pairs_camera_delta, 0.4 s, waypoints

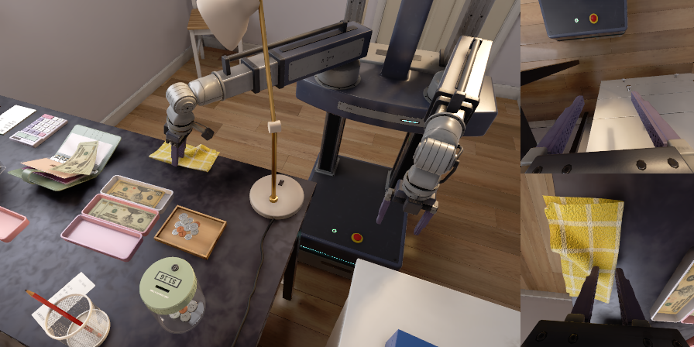R -251 -47 966, -24 58 78, -35 70 -62, 27. L 350 128 798, 2 68 73, 93 26 -27, 80. Camera 1443, -2 -68 -73

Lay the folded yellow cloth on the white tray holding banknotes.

R: position x=-3 y=+6 z=+7 rotation rx=-5.3 ry=+9.8 rz=-9.0 | L: position x=+0 y=+1 z=+0
